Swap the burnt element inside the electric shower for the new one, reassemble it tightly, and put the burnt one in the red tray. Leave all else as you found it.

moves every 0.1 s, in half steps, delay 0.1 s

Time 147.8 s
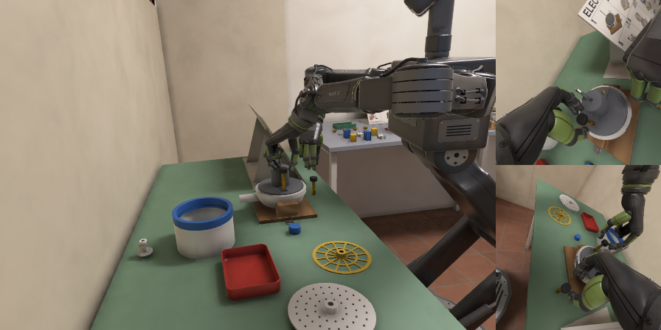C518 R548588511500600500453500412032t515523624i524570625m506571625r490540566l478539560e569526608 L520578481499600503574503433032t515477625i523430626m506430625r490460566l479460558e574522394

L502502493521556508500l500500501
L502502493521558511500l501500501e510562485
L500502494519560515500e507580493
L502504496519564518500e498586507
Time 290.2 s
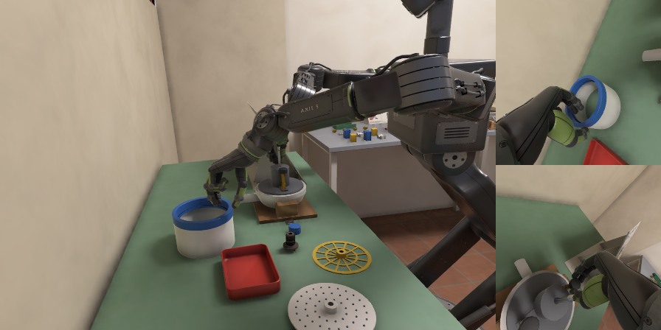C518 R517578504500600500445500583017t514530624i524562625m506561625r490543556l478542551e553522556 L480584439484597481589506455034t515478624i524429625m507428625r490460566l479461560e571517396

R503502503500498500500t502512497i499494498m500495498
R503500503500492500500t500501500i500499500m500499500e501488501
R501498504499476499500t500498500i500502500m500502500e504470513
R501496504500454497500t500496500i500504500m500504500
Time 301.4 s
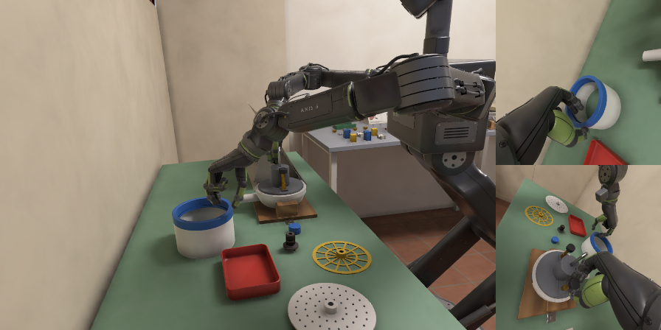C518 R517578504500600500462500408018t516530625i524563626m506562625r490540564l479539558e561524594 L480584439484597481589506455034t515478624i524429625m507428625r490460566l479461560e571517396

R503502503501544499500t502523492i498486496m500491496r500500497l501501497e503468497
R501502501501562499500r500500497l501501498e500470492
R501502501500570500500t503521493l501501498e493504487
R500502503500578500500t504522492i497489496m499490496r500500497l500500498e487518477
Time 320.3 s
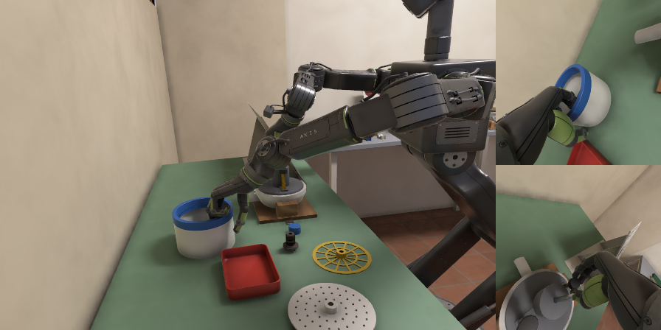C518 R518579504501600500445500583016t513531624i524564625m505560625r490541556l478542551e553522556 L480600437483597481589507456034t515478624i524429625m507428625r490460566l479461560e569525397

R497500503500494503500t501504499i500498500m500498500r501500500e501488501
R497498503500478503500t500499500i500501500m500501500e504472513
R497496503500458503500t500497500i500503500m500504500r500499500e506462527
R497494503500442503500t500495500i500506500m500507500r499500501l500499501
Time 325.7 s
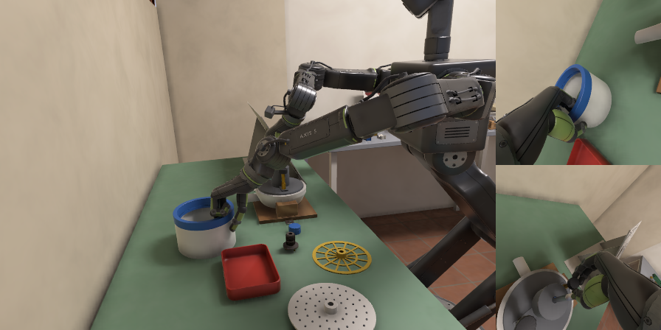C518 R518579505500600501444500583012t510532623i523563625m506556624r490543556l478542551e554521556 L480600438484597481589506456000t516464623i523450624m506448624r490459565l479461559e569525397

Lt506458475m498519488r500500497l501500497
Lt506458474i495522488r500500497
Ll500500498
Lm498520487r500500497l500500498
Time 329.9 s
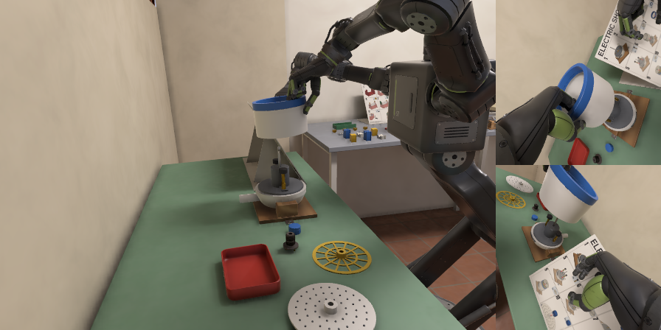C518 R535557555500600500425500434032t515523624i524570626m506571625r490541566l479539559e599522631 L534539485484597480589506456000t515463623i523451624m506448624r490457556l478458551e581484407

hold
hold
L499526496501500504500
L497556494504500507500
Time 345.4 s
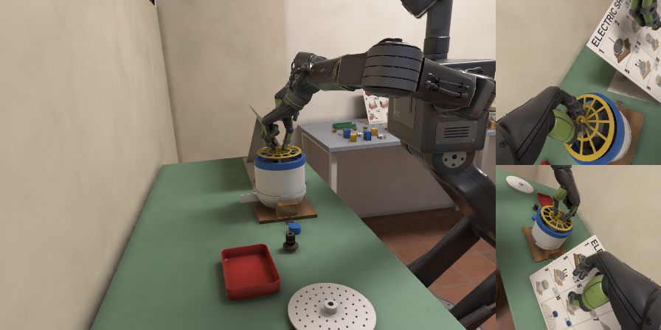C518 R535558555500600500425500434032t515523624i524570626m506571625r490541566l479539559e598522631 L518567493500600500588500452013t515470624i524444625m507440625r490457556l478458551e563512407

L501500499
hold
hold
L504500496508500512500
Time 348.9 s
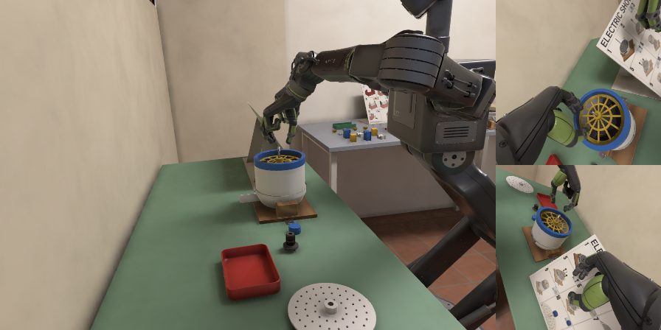C518 R535557555500600500425500434032t515523624i524570626m506571625r490541566l479539559e599522631 L519560481499600500588500452035t515478624i523428625m506429625r490460564l479461558e572511397

L509528396l500500502e565532429
L511526397r500500502e569532436
L511526397e573536440
L511526400e571534450
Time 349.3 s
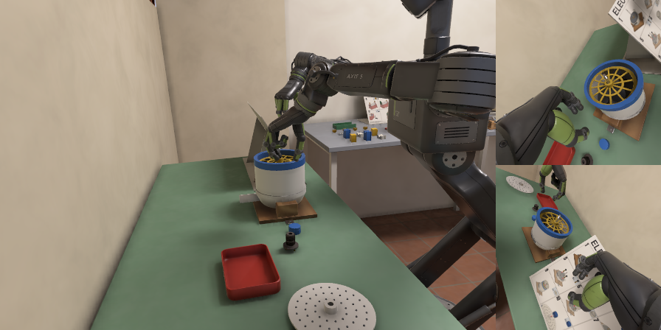C518 R535557555500600500425500434032t515523624i524570626m506571625r490541566l479539559e598522631 L521566457500600500588501452035t515478624i523428625m506429625r490460566l478461560e587519383

L509526401
L509526398
L509526398
L509526398
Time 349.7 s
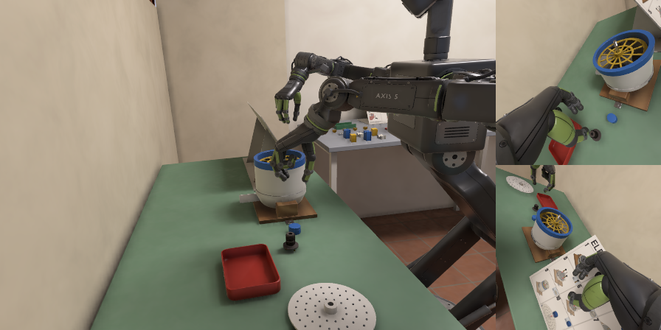C518 R535557555500600500425500434032t515523624i524570626m506571625r490541566l479539559e598522631 L523573435500600500588500452035t515478624i523428625m506429625r490460566l478461560e604526374

L509526401
L509526398
L509524401
L509526401
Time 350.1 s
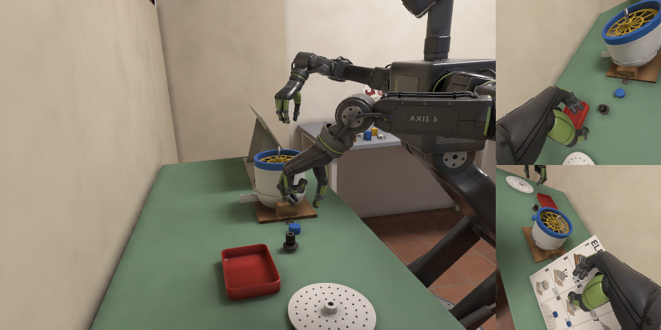C518 R535557554500600500425500434032t515523624i524570626m506571625r490541566l479539559e598522631 L525579413500600501588500452035t515478624i523428625m506429625r490460566l478461560e616531371

L509524404
L510522411
L510520420
L507518428
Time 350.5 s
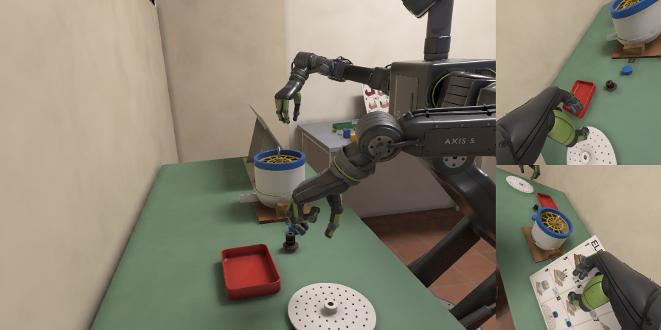C518 R535557554500600500425500434032t515523624i524570626m506571625r490541566l479539559e598522631 L527584393500600501588501452035t515478624i523428625m506429625r490460566l478461560e622533371

L505516435
L506516445
L506516454
L505518465
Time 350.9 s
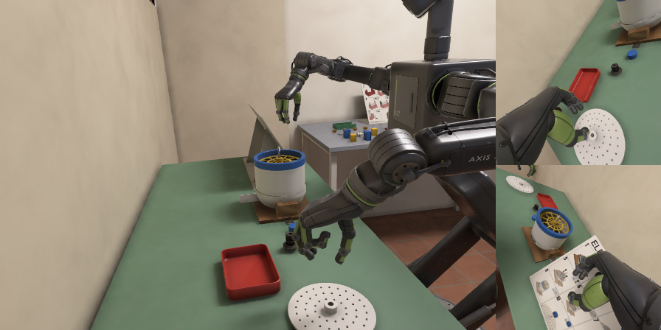C518 R535557554500600500425500434032t515523624i524570626m506571625r490541566l479539559e598522631 L528588380500600501588500452035t515478624i523428625m506429625r490460566l478461560e623533371

L505518476
L503516486
L502510496
L500504500
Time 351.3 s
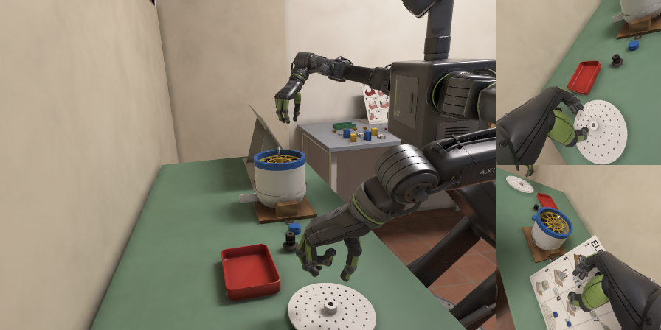C518 R535557554500600500425500434032t515523624i524570626m506571625r490541566l479539559e598522631 L529592376500600501588500452035t515478624i523428625m506429625r490460566l478461560e622533371

hold
hold
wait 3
L501496504
hold
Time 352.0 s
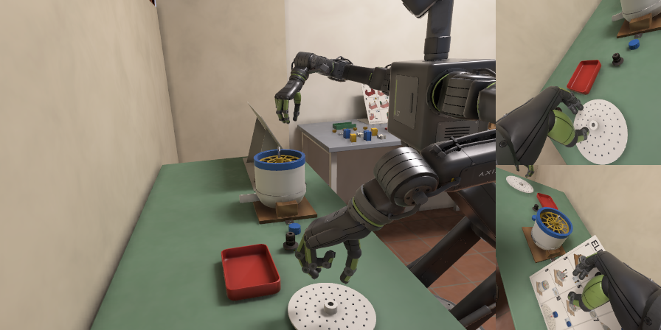C518 R535557554500600500425500434032t515523624i524570626m506571625r490541566l479539559e598522631 L528593376500600501588500452035t515478624i523428625m506429625r490460566l478461560e622533371

L503496503
hold
hold
L503522500
L504546499
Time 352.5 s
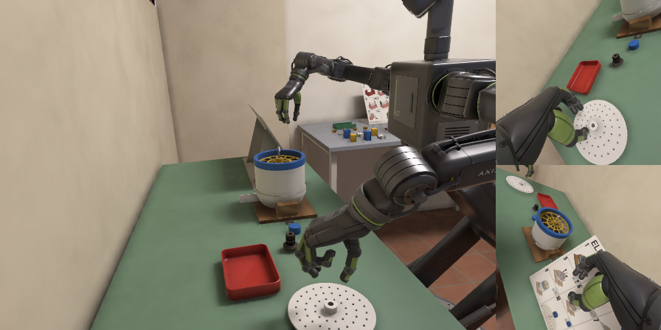C518 R535557554500600500425500434032t515523624i524570626m506571625r490541566l479539559e598522631 L528593377500600501588501452035t515478624i523428625m506429625r490460566l478461560e622533371

L504550499
L504544499
L503538500
L501530501
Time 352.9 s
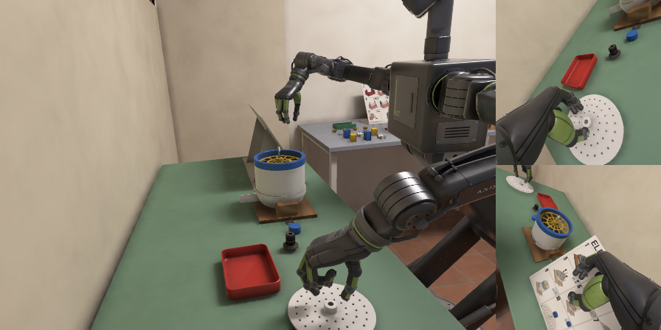C518 R535557554500600500425500434032t515523624i524570626m506571625r490541566l479539559e598522631 L529604376500600501588500452035t515478624i523428625m506429625r490460566l478461560e620533371

L501520501
L501512501
hold
hold
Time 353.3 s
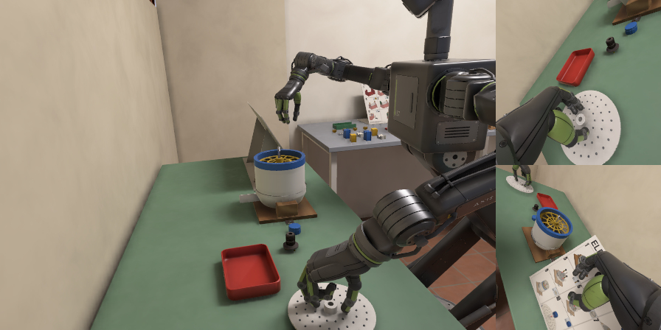C518 R535557554500600500425500434032t515523624i524570626m506571625r490541566l479539559e598522631 L529609376500600501588500452035t515478624i523428625m506429625r490460566l478461560e618534371

hold
Lt500495500i500505500m500504500
hold
Li500505500m500504500
Lt500496500i500505500m500504500
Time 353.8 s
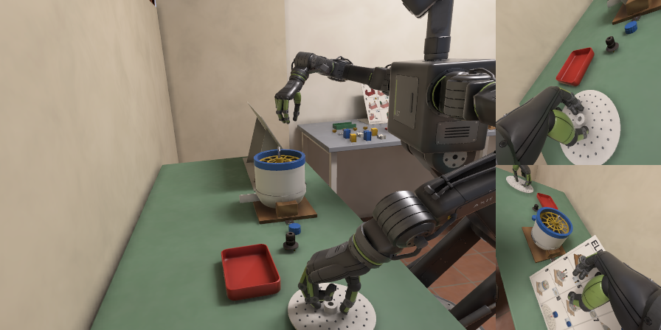C518 R535557554500600500425500434032t515523624i524570626m506571625r490541566l479539559e598522631 L529609376500600501588500452027t515474624i523433625m506432625r490460566l478461560e618534371

Lt500496500i500505500m500504500
Li500505500m500504500
Lt500496500i500505500m500505500
L501498501t500501500i500505500
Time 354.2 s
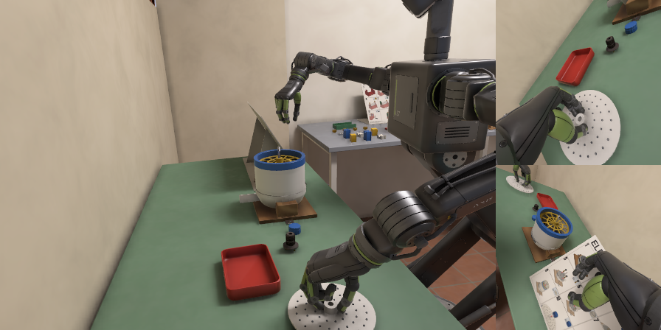C518 R535557554500600500425500434032t515523624i524570626m506571625r490541566l479539559e598522631 L529609376500600501588500452019t515471624i523438626m506436625r490460566l478461560e619534371

Lt500497499i500502499m500501499
Lt501488497i499504498m500504498r500499498l501500498
Lt502479494i499507497m500506497r500500497
Lt502478493i498509497m500509497l501500497
L503480503i498510497m500510496r500500497
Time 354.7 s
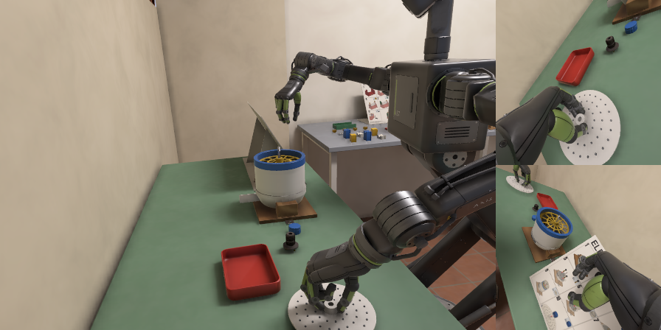C518 R535557554500600500425500434032t515523624i524570626m506571625r490541566l479539559e598522631 L529609376500600501588500452015t515469624i524440625m506437625r490460564l479461558e618534371

L501448504i498511497r500500497l500500498
L501420516r500500497l500500498
L500406533r500500497l500500498
L500410552
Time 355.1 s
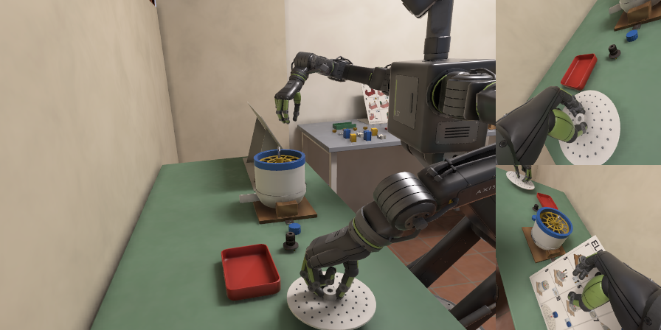C518 R535557554500600500425500434032t515523624i524570626m506571625r490541566l479539559e598522631 L529597378500600501588500452014t515468624i524440626m506437625r490460561l479461555e623533371

L495420571r500499497l500499498
L493434583
L494446593
L494456599r499499498l500499498
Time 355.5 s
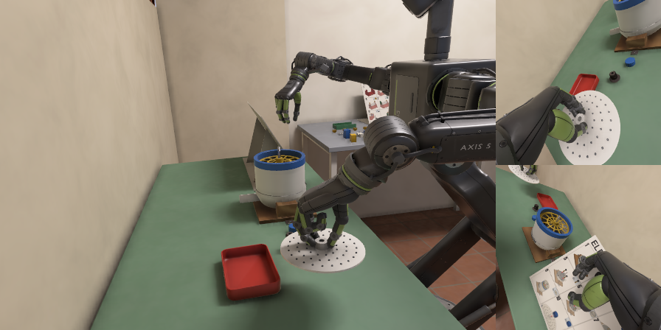C518 R535557554500600500425500434032t515523624i524570626m506571625r490541566l479539559e598522631 L527581394500600500588500452014t515468624i524440626m506438625r490459558l479460553e622532371

L494462602
L494466602
L495468603r500498499l500499499
Re500502500 L494468602e447482511
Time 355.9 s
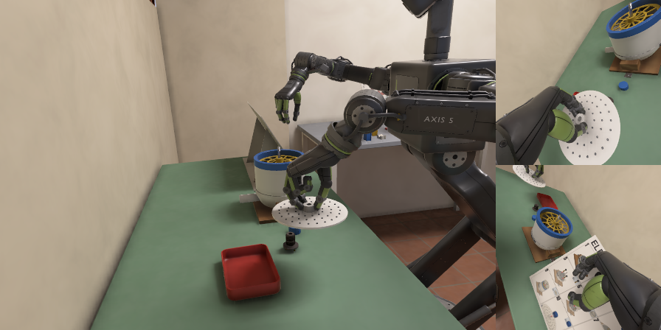C518 R535557554500600500425500434032t515523624i524570626m506571625r490541566l479539559e598522631 L525574416500600500588500452014t515468624i524440626m507438625r490459556l478459551e613531372

L494466602e443476515
L494466602
L495470600
L496468602
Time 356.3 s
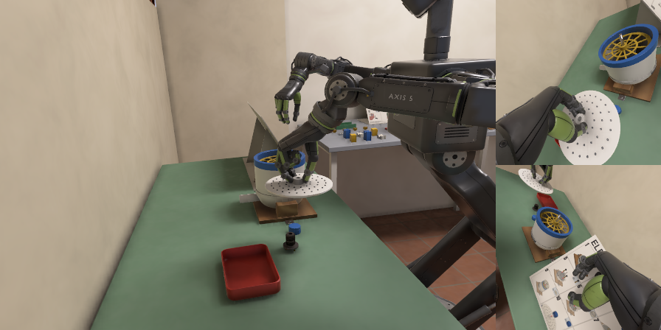C518 R535558555500600500425500434032t515523624i524570626m506571625r490541566l479539559e598522631 L523567438500600500588500452014t515468624i524440626m507438625r490457556l478458551e599525376

L495468600
L494468602e426466544
L495468600e427460554
L495468597
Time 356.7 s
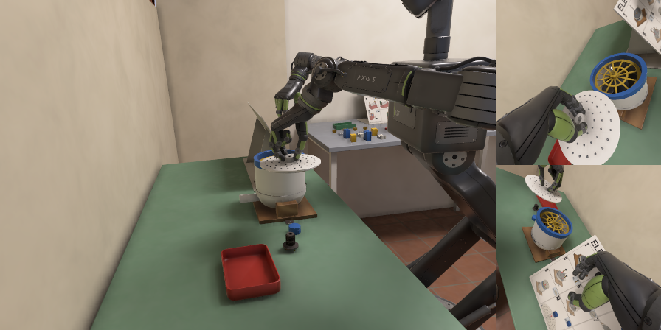C518 R535557555500600500425500434032t515523624i524570626m506571625r490541566l479539559e598522631 L521561460500600500588500452014t515468624i524440626m507438625r490457556l478458551e583518386

L494470593
L496472586
L497476576
L498480568
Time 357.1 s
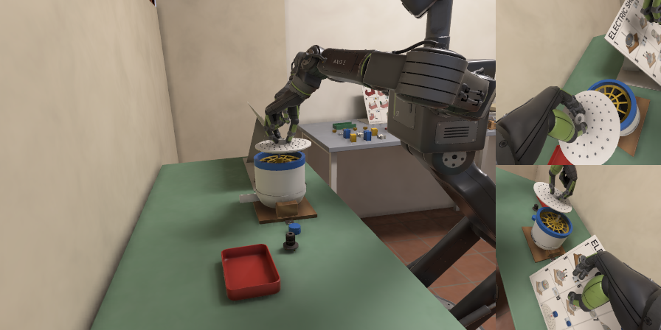C518 R535558555500600500425500434032t515523624i524570626m506571625r490541566l479539559e598522631 L520555480500600500588500452014t515468624i524440626m507438625r490457556l478458551e570512399

L497486558e469478548
L497500544
L500516527
L502524511
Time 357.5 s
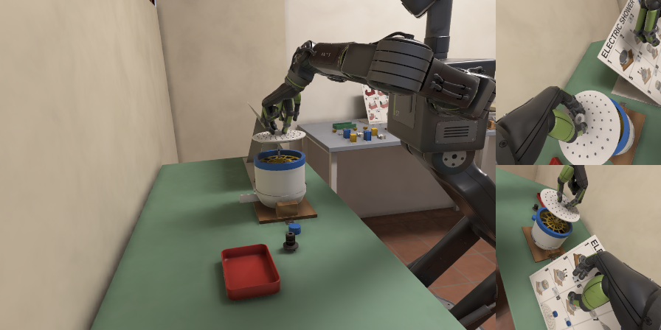C518 R535557555500600500425500434032t515523624i524570626m506571625r490541566l479539559e598522631 L518554492500600500588500452014t515468624i524440626m507438625r490457556l478458551e564510407

L501518501
L501510499
hold
hold
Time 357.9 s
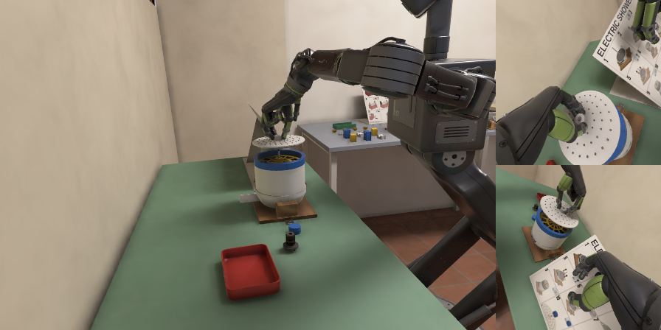C518 R535558555500600500425500434032t515523624i524570626m506571625r490541566l479539559e598522631 L518558493500600500588500452014t515468624i524440626m507438625r490457556l478458551e564511407

hold
hold
L502498496
L503498494
hold
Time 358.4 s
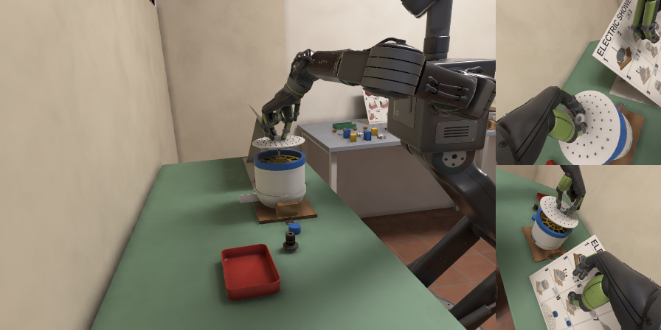C518 R535558555500600500425500434032t515523624i524570626m506571625r490541566l479539559e598522631 L518558493500600500588500452014t515468624i524440626m507438625r490457556l478458551e564512407

L503498497
hold
L501498499
L501500499
L503506500503500500500
L503510500
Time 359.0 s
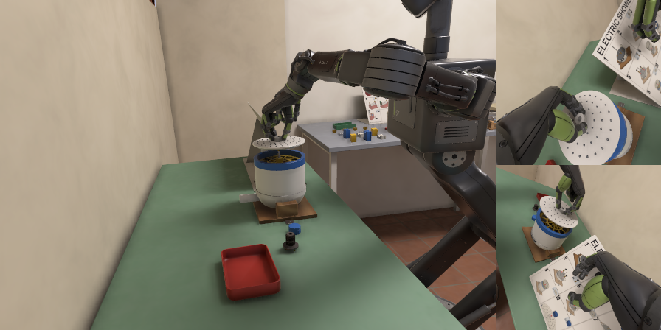C518 R535558555500600500425500434032t515523624i524570626m506571625r490541566l479539559e598522631 L518559493500600501588501452014t515468624i524440626m507438625r490457556l478458551e564512406

L501510499
L501510499
L501510499
L501508499
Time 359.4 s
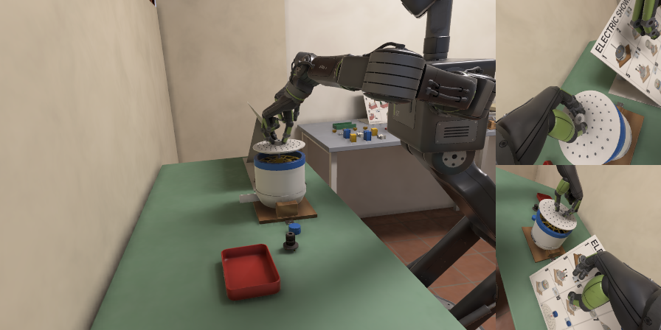C518 R535558555500600500425500434032t515523624i524570626m506571625r490541566l479539559e598522631 L518562493500600501588501452014t515468624i524440626m507438625r490457556l478458551e564514406

L503506500
hold
L501500499
hold
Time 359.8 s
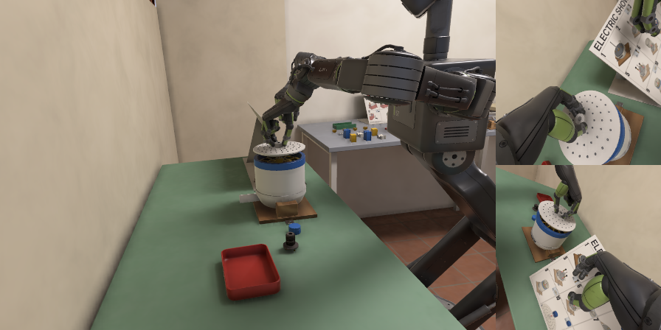C518 R535558555500600500425500434032t515523624i524570626m506571625r490541566l479539559e598522631 L518563493500600501588501452014t515468624i524440626m507438625r490457556l478458551e563514406

hold
hold
L503512497
L503526497
L501522499
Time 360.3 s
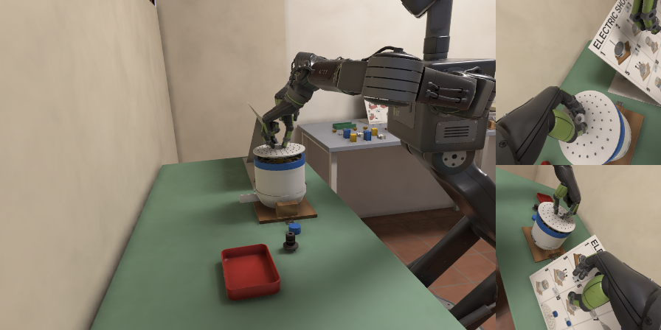C518 R535557555500600500425500434032t515523624i524570626m506571625r490541566l479539559e598522631 L518566493500600501588501452014t515468624i524440626m507438625r490457556l478458551e563516406

L503506500
L503498500501500501500
hold
hold
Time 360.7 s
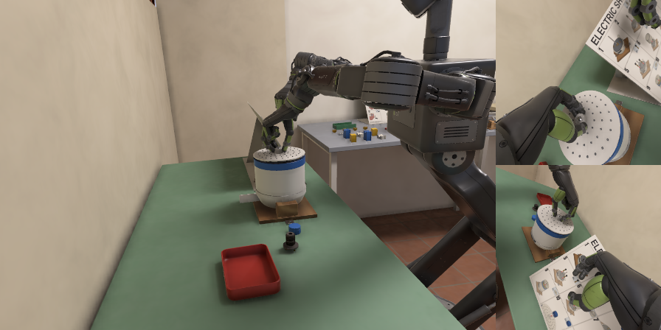C518 R535558555500600500425500434032t515523624i524570626m506571625r490541566l479539559e598522631 L518567493499600502588501452014t515468624i524440626m507438625r490457556l478458551e563517406

L504500499498500504500
L504504499498500507500
L501508499501500501500
L500510497503500494500e501498499
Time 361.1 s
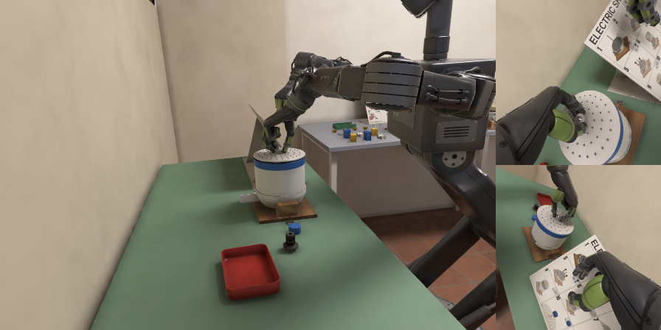C518 R535558555500600500425500434032t515523624i524570626m506571625r490541566l479539559e598522631 L519569493497600501588503452014t515468624i524440626m507438625r490457556l478458551e563517406

L500508497e500498503
hold
L501504499499500499500
hold
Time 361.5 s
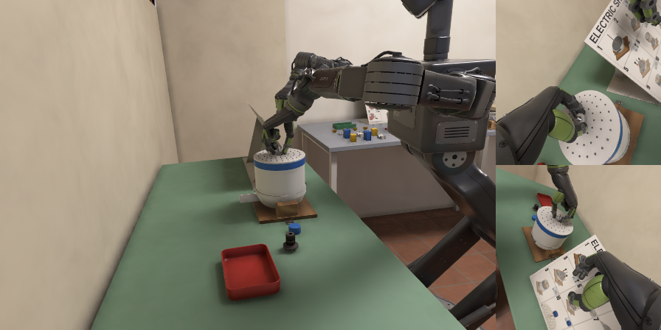C518 R535557555500600500425500434032t515523624i524570626m506571625r490541566l479539559e598522631 L518569493499600502588502452014t515468624i524440626m506438625r490457556l478458551e563517406

hold
Lt502485495i499507497m499508497
L503502497t501495499i500503499m500503499
Lt500501500i500499500m500499500
L503496497t500503500i500497500m500497500
L503472497t500505500i499495500m500495500
L504446493t500510500i500486500m500489500r500502504l500502503
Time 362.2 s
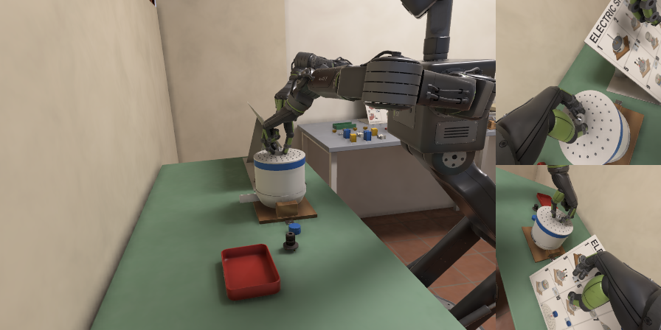C518 R535558555500600500425500434032t515523624i524570626m506571625r490541566l479539559e598522631 L518568493500600502588501452019t515471624i524438625m506436625r490457556l478458551e563516406

L505444468t500508500i500489500m500492500l501503505
L508458438t500504500i500493500r500502507l501502506
L510484414i500499500
L513504403r500500504l500500504e561518430
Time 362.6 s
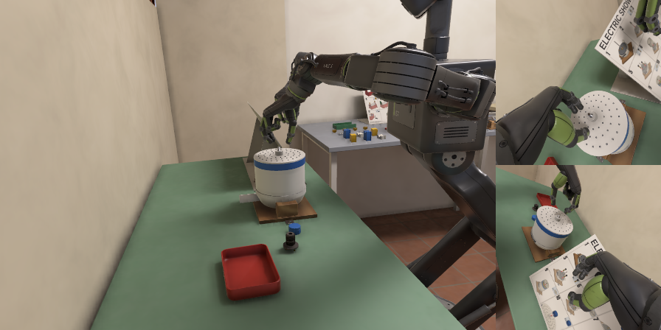C518 R535558555500600500425500434032t515523624i524570626m506571625r490541566l479539559e598522631 L519558484499600502588501452037t515479624i524427626m506427625r490459561l479461556e571515397

L512518401499500499500r500500502l500500502e565522432
L512526407r500500502l500500502e563528441
L510544420r500500502e555532454
L508558435
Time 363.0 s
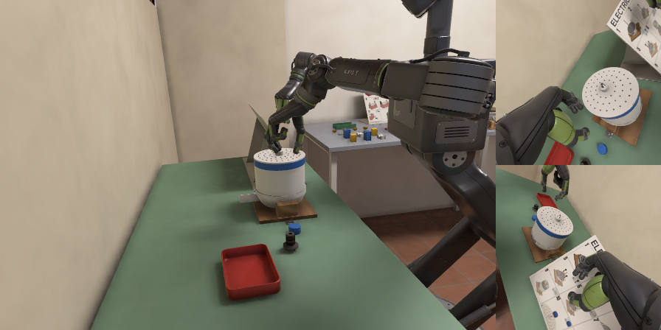C518 R535557555500600500425500434032t515523624i524570626m506571625r490541566l479539559e598522631 L522563463500600501588501452037t515479624i524427626m506427625r490459565l478461559e585521384

L507566452
L505570465
L502566479497500500500
L502560487
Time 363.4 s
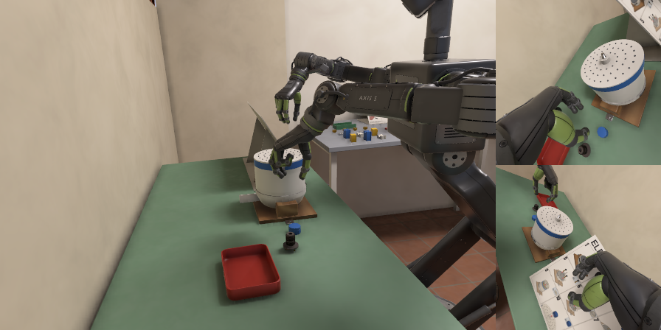C518 R535557555500600500425500434032t515523624i524570626m506571625r490541566l479539559e598522631 L523578453500600501588500452037t515479624i524427626m506427625r490459566l478460559e591527380

L502552493
L503546494
L503536497
L501530499
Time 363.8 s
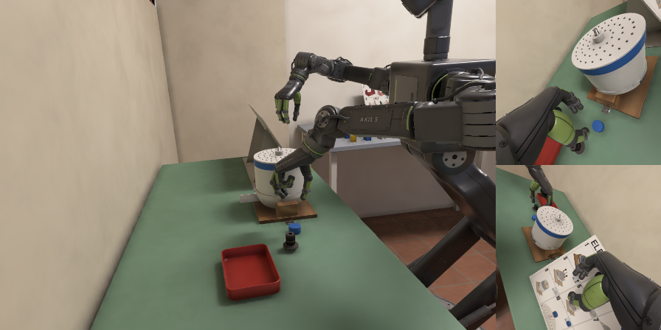C518 R535557555500600500425500434032t515523624i524570626m506571625r490541566l479539559e598522631 L523590452500600500588500452037t515479624i524427626m506427625r490459566l478460559e591531379

L503522500
L503514500
hold
hold
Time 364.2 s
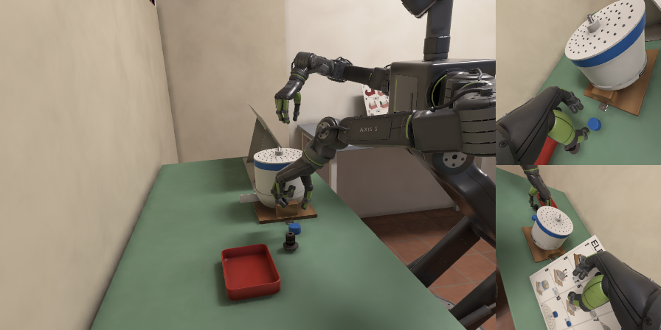C518 R535557555500600500425500434032t515523624i524570626m506571625r490541566l479539559e598522631 L523595451500600500588500452037t515479624i524427626m506427625r490459566l478460559e591532380

L500498500
hold
L503502500
L503522500e494500503
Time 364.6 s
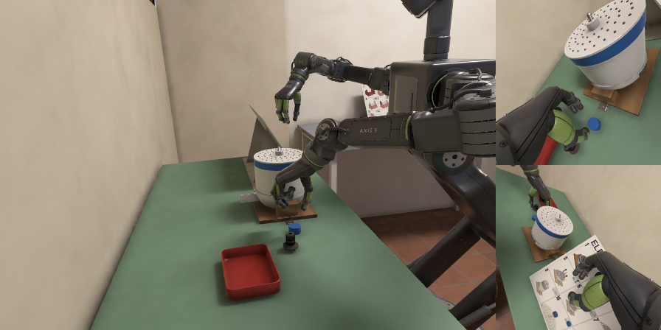C518 R535557555500600500425500434032t515523624i524570626m506571625r490541566l479539559e598522631 L523595451500600500588500452037t515479624i524427626m506427625r490459566l478460559e591532380

L501544501
L500548500
L501546499
L501536499
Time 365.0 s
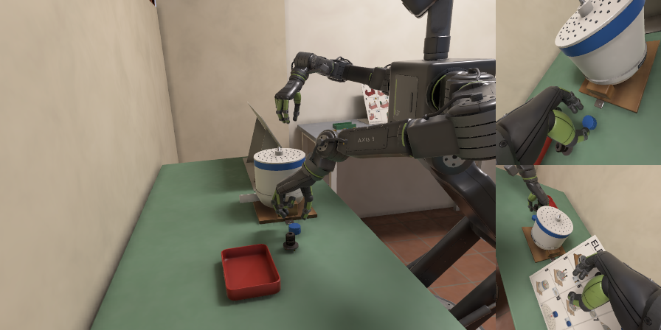C518 R535558555500600500425500434032t515523624i524570626m506571625r490541566l479539559e598522631 L523604451500600500588500452037t515479624i524427626m506427625r490459566l478460559e589535381

L503530500
L501522501
L503514500
hold
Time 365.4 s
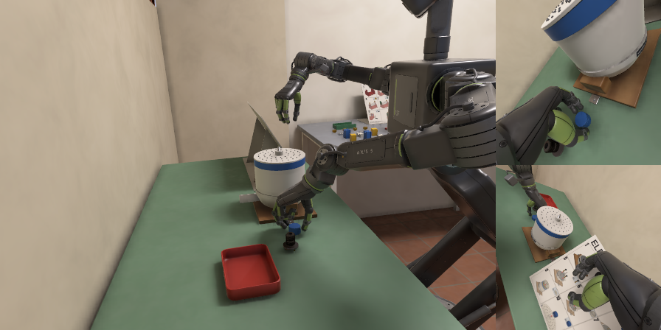C518 R535557555500600500425500434032t515523624i524570626m506571625r490541566l479539559e598522631 L523610452500600500588500452037t515479624i524427626m506427625r490459566l478460559e588537381

L501500499
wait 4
L501498501
hold
L501498501
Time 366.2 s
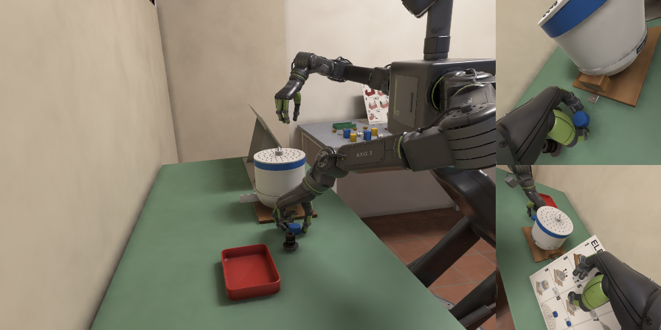C518 R535557555500600500425500434032t515523624i524570626m506571625r490541566l479539559e598522631 L523611452500600500588500452037t515479624i524427626m506427625r490459566l478460559e588537381

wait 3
Lt500495500i500506500m500504500
hold
Lt500495500i500506500m500504500
Lt500496500i500506500m500504500
